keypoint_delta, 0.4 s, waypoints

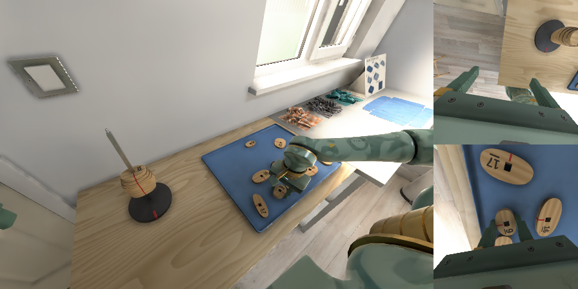R 237 489 286, 1 100 1, -70 0 71, 38. L -364 222 56, 0 100 0, 88 0 47, 110. Base. Head -28 42. Camera 519, 0 67 74, 100 0 0

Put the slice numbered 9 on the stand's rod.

R425371536494499501504499498 L500500500500500499500500499 B500500500
